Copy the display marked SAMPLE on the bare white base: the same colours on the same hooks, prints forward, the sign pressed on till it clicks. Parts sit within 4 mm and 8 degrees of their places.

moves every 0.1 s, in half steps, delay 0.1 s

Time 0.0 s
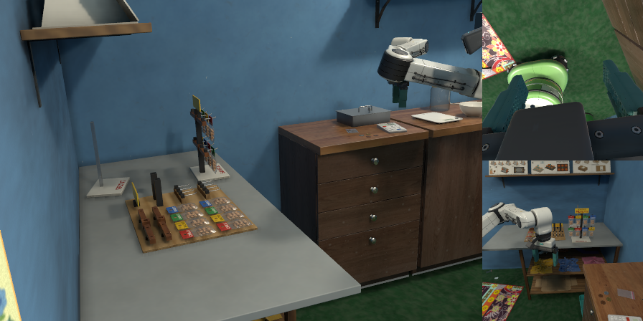C517 R658600729500600500507500600094e626549649

hold
E493510
E475535
E451567
E433594
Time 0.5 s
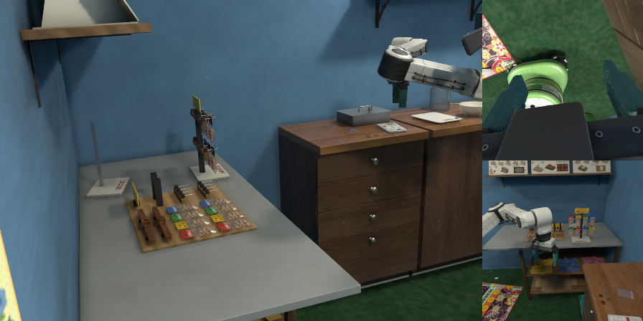C517 R658600729500600500507500600094e626549649

E426603
E434593
E454564
hold
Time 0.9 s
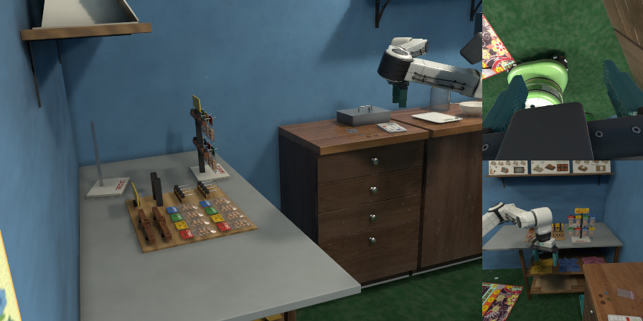C517 R658600729500600500507500600094e626549649

hold
hold
hold
hold
hold
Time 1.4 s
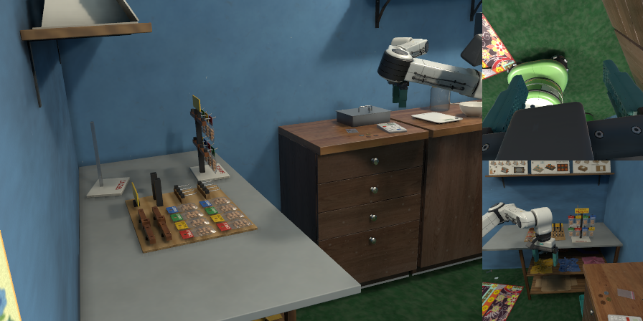C517 R658600729500600500507500600094e626549649

hold
R500496500
R500486500e500486500
R500472500e500472500
R500460500e500462500
R500454500e500456500
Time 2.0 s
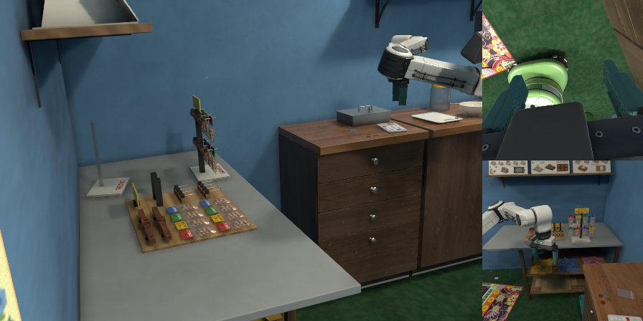C517 R658596729500600500507500600094e626546649

R500446500e501450501
R503448500e500452500
R503452500e500454500
R500456500e500456500
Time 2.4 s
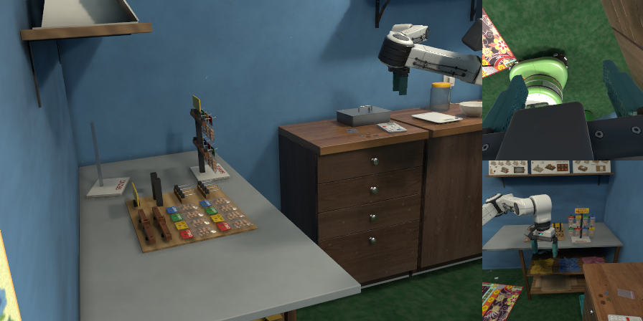C517 R658586729500600500507500600094e626536649

R500456500e500456500
R500456500e500456500
R500456500e500456500
R500456500e500456500
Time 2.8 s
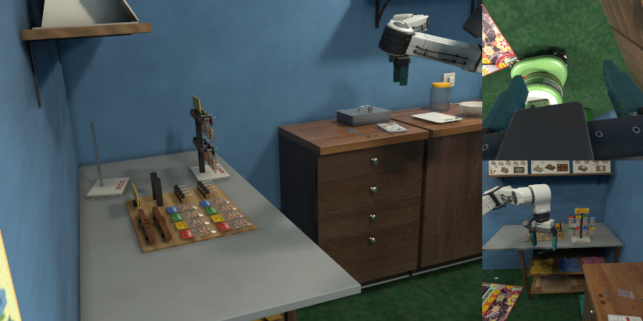C517 R658576729500600500507500600094e626527649

R500454500e500456500
R500456500e500456500
R500456500e500456500
R501458499e500456500
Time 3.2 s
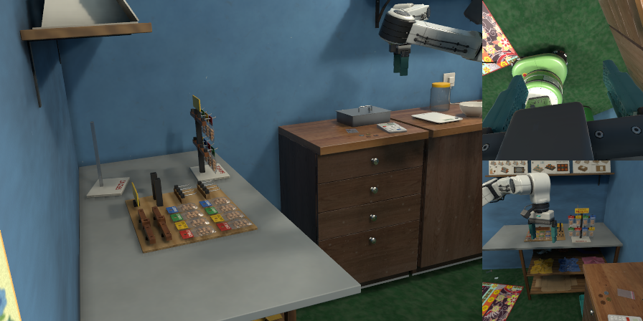C517 R657567729500600500507500600094e626517649

R501460499e500458500
R500468500e499464501
R500480500e499478501
hold
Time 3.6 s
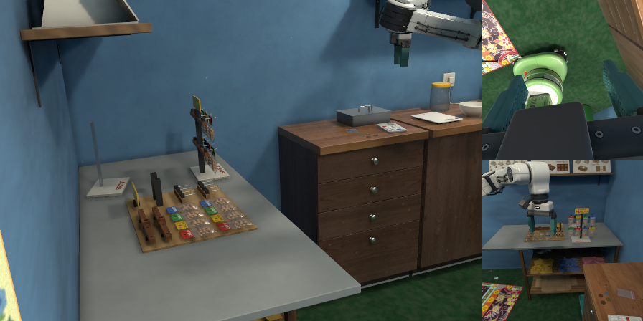C517 R658558729500600500507500600094e626508649

hold
hold
hold
hold
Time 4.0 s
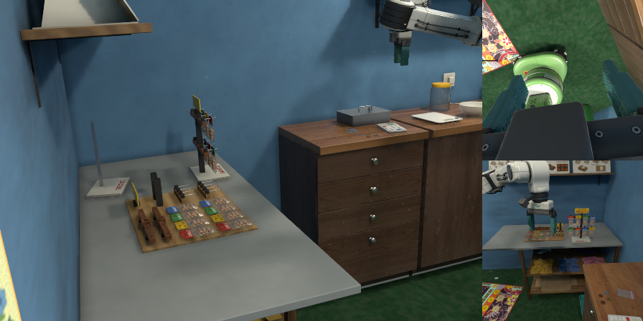C517 R658558729500600500507500600094e626508649

hold
R501502499500498497500
R503506494500496494500
R507514487500494489500e499506484
R513520482499492482500e498506475
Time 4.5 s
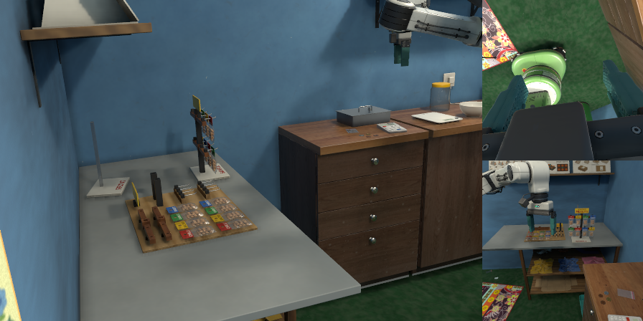C517 R658559728503600500505500600094e626508648

R514524478499488476500e498512469
R519526473499484470500e496520459
R526528469499480465500e496526448
R532526469501476460500e499524442
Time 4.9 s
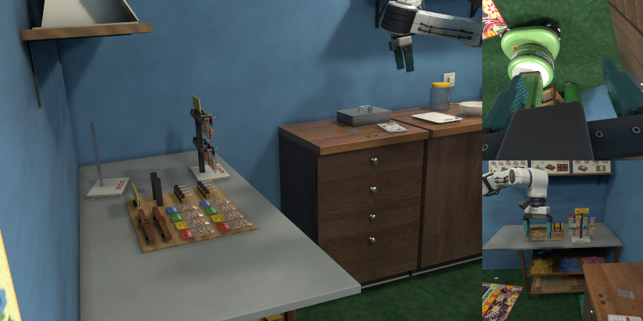C517 R662564723522598501495500600094e625511641

R534522469502472453500e502530434
R536516471503466449500e505538425
R539508474505460445500e511540417
R537498481505456442500e517540414
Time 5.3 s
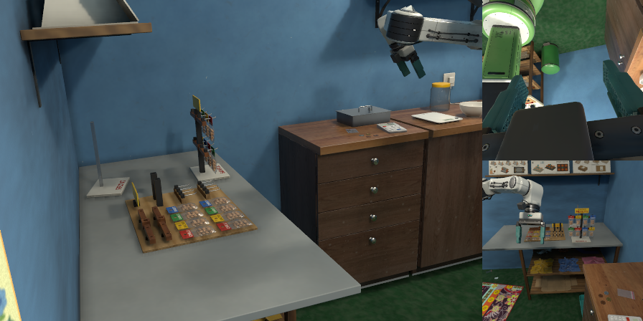C517 R669569717553584511473504596094e626517627

R530488488506452438500e524542410
R520476495508446434500e532544404
R507466499509440432500e541548402
R489458503508436431500e548556400
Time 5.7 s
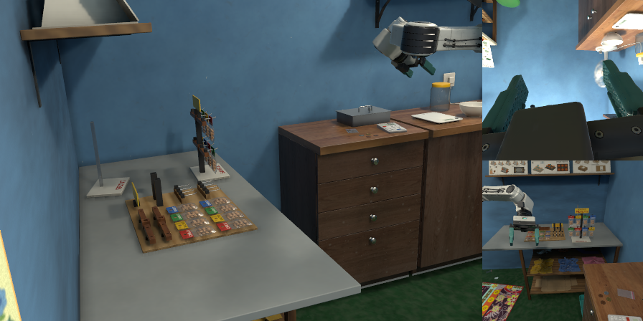C517 R675566714576552540444519581094e630526609

R467454504509432429500e559560403
R448454501511428428500e569554405
R421454496508424425500e576550409
R386460486507418421500e583546416
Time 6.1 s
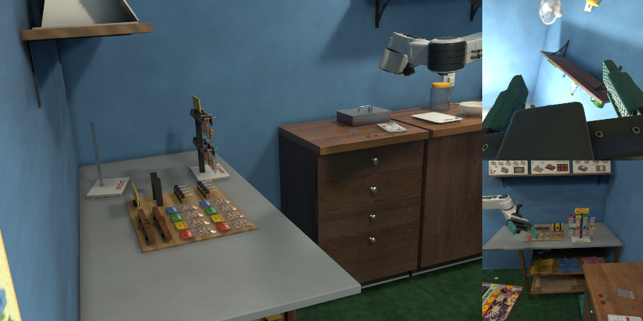C517 R666556715560510579428550548094e643537588

R360472468505414419500e589538422
R348494444504412418500e596534426
R348516419504414415500
R359540395503416414500
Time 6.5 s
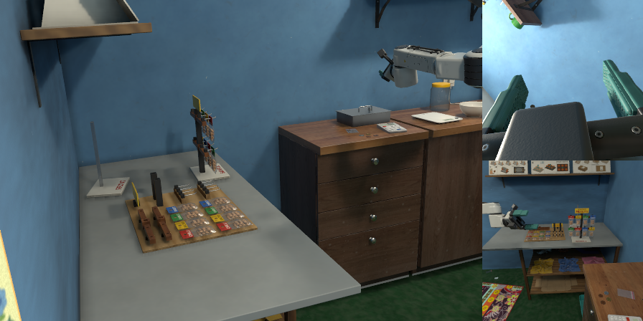C517 R636552706499488599452587510094e661545571

R379562378504420415500
R406582366505424414500e607534460
R437596361507428415500e608534467
R468604361508434417500e605532479
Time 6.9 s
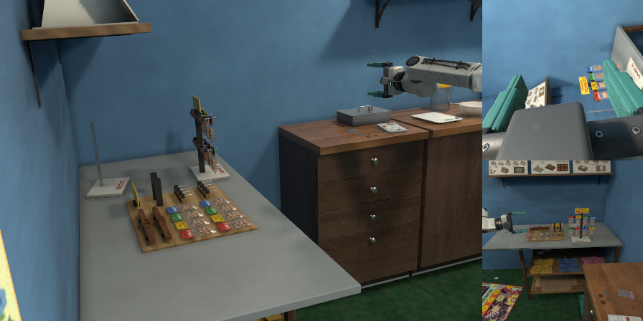C517 R612567679441506580513599502094e684552560

R499608370508440419500e601530486
R523606383510448421500e593526493
R542596394509452427500e585516495
R556586406508458431500e578512500
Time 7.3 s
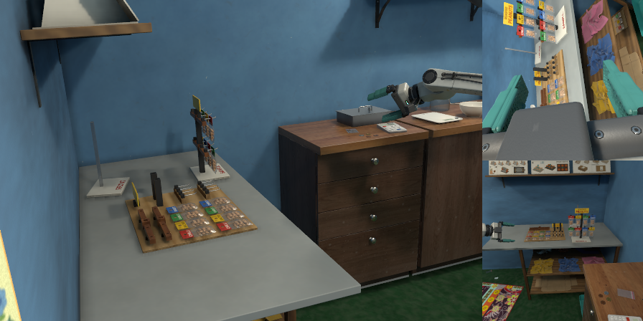C517 R614590652426542553561575525094e706559556

R566576422509462435500e569510502
R572564436511468439500e561508505
R576552449511472445500e555506505
R575542460509476452500e549506508
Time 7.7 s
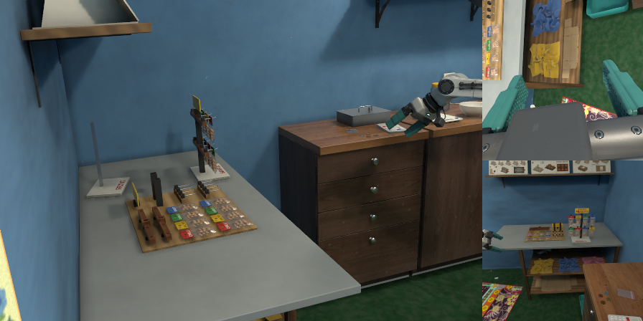C517 R628605636441571539578539549094e722561557

R570532471508480456500e540504506
R563522478508484462500e532504507
R553516485507488470500e530504507
R543512489506492477500e523502506
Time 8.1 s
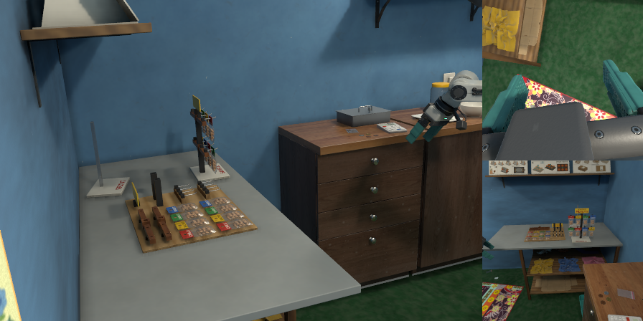C517 R643612630459584537578511562094e732562559

R533508493504494482500e514500503
R521504496503496489500e508500503
hold
hold
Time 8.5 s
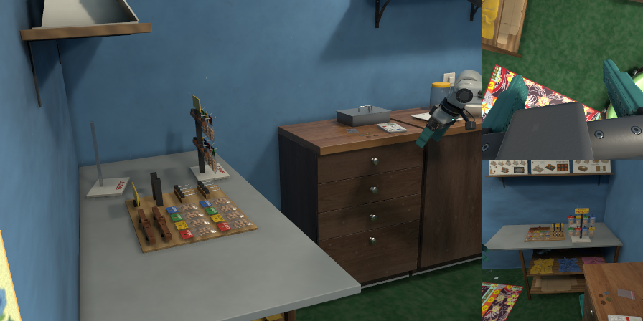C517 R649613629467586538576500565094e737563560

hold
hold
B502499501
B505498501
